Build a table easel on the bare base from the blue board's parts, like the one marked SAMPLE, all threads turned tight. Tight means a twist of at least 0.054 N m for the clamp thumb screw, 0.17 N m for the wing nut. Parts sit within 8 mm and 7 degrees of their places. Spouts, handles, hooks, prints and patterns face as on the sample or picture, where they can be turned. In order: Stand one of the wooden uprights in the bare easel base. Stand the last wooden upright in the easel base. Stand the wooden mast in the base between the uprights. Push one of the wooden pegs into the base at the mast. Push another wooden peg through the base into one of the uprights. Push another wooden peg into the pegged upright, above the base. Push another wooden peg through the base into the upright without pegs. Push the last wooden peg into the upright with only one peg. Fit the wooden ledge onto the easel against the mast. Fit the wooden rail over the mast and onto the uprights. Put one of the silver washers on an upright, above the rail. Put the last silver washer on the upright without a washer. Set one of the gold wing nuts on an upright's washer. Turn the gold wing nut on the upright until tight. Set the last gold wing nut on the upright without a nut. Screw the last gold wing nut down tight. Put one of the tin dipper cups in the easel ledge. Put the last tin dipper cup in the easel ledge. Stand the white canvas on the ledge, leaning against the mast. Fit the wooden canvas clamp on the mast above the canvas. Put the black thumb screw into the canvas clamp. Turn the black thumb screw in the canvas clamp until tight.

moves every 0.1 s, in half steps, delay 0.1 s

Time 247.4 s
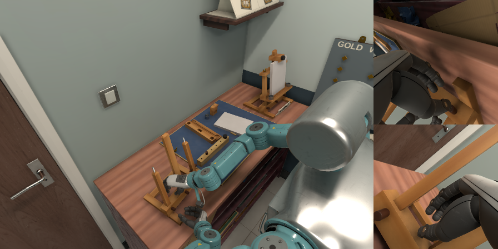C540 R467706388470593522409465523024t518520627i524558625m506558625e561659418 L481715365421534551439462431024t516472624i524434625m507433625e464652278

R542454469t498512499 L507494488498486466500
R558446466t497520498 L507494488498486466500
R563438480498502498500t497519498e512480527 L507494488498486466500e497478486
R558440497496504498500t498513498e512474531 L507494488498486466500
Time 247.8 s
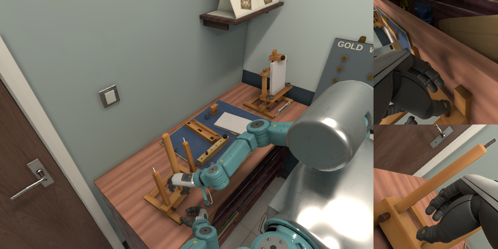C540 R475697383470593522409465523021t517522627i524558625m506558625e563657421 L483714363427554542439477424024t515473624i524434625m507433625e464648273

R545448509496504498500 L507494488498484466500
R529464512 L505496488498484464500
R512484507500502498500 L505494488500486464500
L505494488500486466500
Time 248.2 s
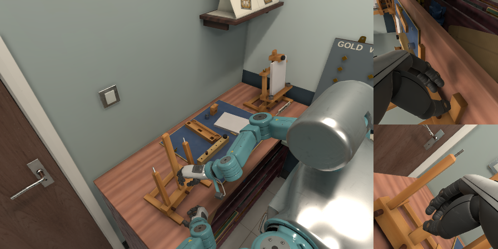C540 R485686383471593520410466526009t515535625i524558625m506558625e565653427 L485714360439572534444491418024t515473624i524434625m507433625e464644270

L505496488498486468500
L504498492498488474500
R500500500 L502498494499492482500
L500498496499496488500
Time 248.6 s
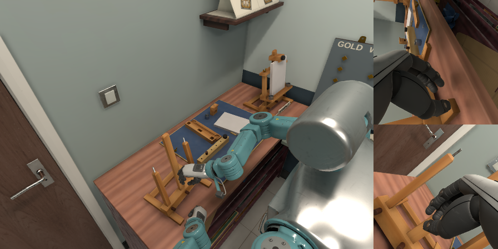C540 R485685384471594520410467526009t515535625i524558625m506558625e565652427 L487713357454584528451502413024t515473624i524434625m507433625e465642265

L500500498
hold
hold
hold
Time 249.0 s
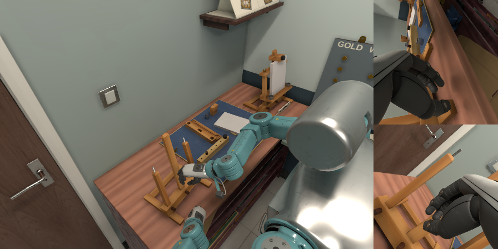C540 R485685383471594520410467526009t515535625i524558625m506558625e565652427 L487713356458587527453505412024t515473624i524434625m507433625e465641264

B501496500
B502484499
B503469498
B504459497
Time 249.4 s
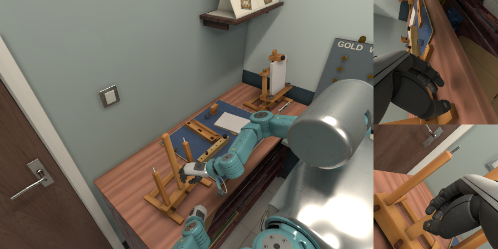C540 R488686387472594521409467526008t515535625i524558625m506558625e567652429 L489713360458587527453505412024t515473624i524434625m507433625e466641267

B504460497
B503472498
B501489499
hold
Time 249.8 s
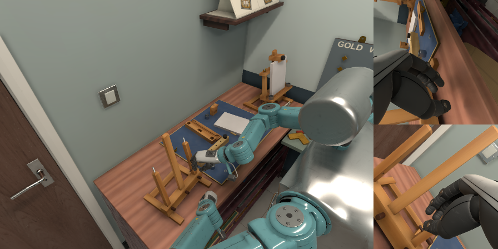C540 R498685400471594520410466527008t515535625i524558625m506558625e578652442 L499713373458587527452504412024t515473624i524434625m507433625e476641280

hold
hold
hold
hold
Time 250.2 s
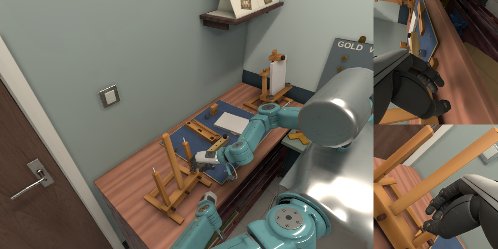C540 R497685399472594521410467527008t515535625i524558625m506558625e578652442 L499713372458587527452505412024t515473624i524434625m507433625e476641280

hold
hold
R502500502 L500500502
R509500512 L502496506502496496500
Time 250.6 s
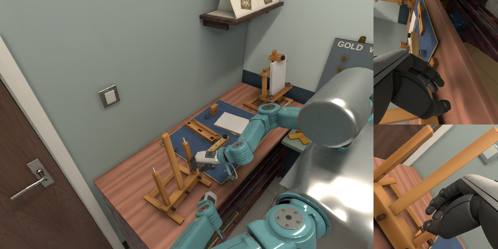C540 R497685399472594521410467527008t515535625i524558625m506558625e578652442 L499713372458587527452505412024t515473624i524434625m507433625e476641280

R520502527498502498500 L505490516504492492500
R539504552 L512482529507486486500
R554504573496504498500e568496558 L516474539513478479500
R563504584496504498500e584492563 L519472545515474477500
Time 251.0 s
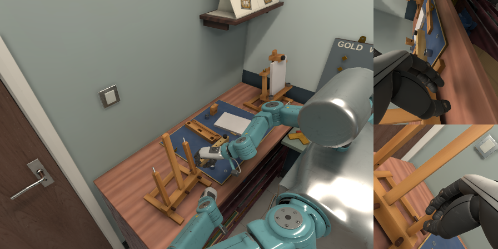C540 R503686407473594520410468529008t515535625i524558625m506558625e583653447 L501710377463589528460512409024t515473624i524434625m507433625e475642282

R567504588496504496500e594490561 L521470547515474475500
R567506590496506496500e599488554 L519470549515474475500
R567506590496506496500e603484546 L519470549515474475500
R567506590496504496500e608482538 L519470547515474475500
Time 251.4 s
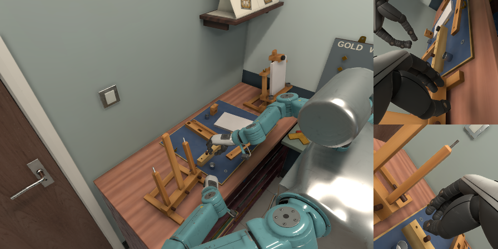C540 R518687426475595518410470533008t515535625i524558625m506558625e602651459 L505704387474591531482527405024t515473624i524434625m507433625e475647289

R567506590496504496500e610478530 L519470547515474475500
R567506590496506496500e607474520 L519470547515474475500
R565504590496506496500 L519472547515474475500
R565506590496504496500 L519472547515474475500
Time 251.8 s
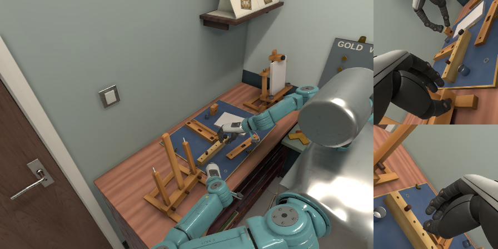C540 R532688445478596515411473537008t515535625i524558625m506558625e626646466 L510698397485592536506538408024t515473624i524434625m507433625e475652297

R565512588496504496500 L519472547513474475500
R561522587496504496500 L519472547513474475500
R555530583498504498500 L517476549511472477500e514526561
R542528564498504498500 L511486553505472482500
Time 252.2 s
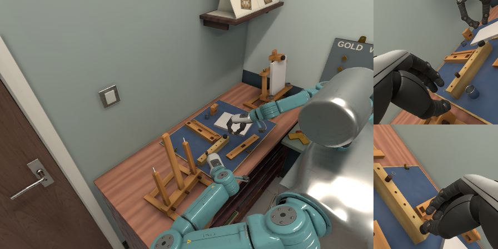C540 R546691463480597513411477540008t515535625i524558625m506558625e646641465 L514692407494590543531542415024t515473624i524434625m507433625e477659307

R529522542 L505492558497474484500
R513512521 L498506560487474487500
L492514565479472491500
L488520569475472491500
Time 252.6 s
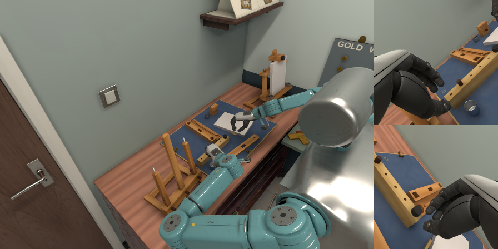C540 R551695471481597512412478542008t515535625i524558625m506558625e653640463 L515692420496593537552533421024t515473624i524434625m507433625e481663323

L486520571473474492500e536488594
L486522569473474492500e542482592
L486522569474474494500
L486522567474474494500
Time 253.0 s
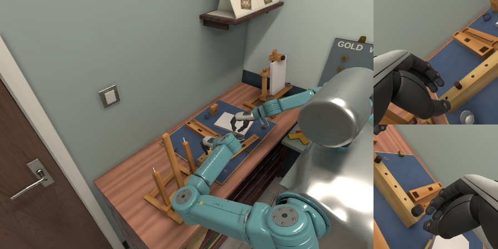C540 R551695471481597512412478542008t515535625i524558625m506558625e653640463 L512696434497598517569515429024t515473624i524434625m507433625e489661343

L486522563476476493500
L489516547484482495500e546476559
L492510529490488499500e528476538
L493504514496494500500
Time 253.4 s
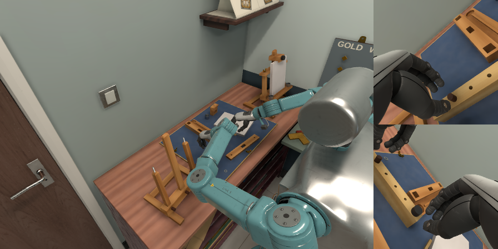C540 R551695471481597512412478542008t515535625i524558625m506558625e653640463 L510700445500600501579501439024t515473624i524434625m507433625e501657360

hold
hold
hold
hold
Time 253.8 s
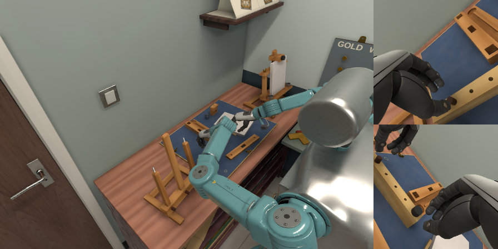C540 R551695471481597512412478542008t515535625i524558625m506558625e653640463 L509701446500600500580500440024t515473624i524434625m507433625e503655362

L500512500
L500524498e498500498
L500532498e496494500
L498534500e496492502
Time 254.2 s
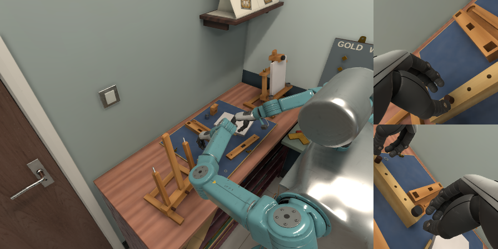C540 R551695471481597512412478542008t515535625i524558625m506558625e653640463 L509704446500600500580500440024t515473624i524434625m507433625e503655362

L500530500e498496502
L500524500e500498502
L500516500
L500510500
